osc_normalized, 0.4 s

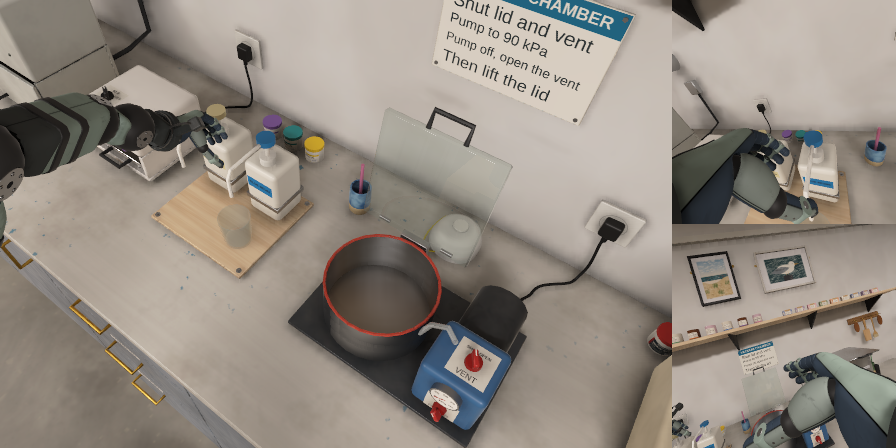R 404 -49 509, -1 96 -29, 96 9 26, 81, tips 13 -10 103, 18 89 104, 3 90 105, -11 90 102. L 421 589 278, 53 -3 -85, -7 -100 -1, 56, tips 13 -2 104, 18 -70 105, 3 -69 105, -11 -69 102. Camera 521 -122 936, 10 61 -79, 99 -15 2

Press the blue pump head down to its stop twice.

[0.001, 0.003, 0.000, 0.000, 0.000, 0.000, -1.00, 0.000, 0.000, 0.000, 0.000, 0.000, 0.000, 0.000, 0.000, 0.000, 0.000, 0.000, 0.000, 0.507, 0.252, -0.034, -0.005, 0.008, -0.001, -0.01, 0.000, -0.049, 0.000, 0.000, 0.028, 0.000, 0.000, 0.023, 0.000, 0.000, -0.001, 0.000]
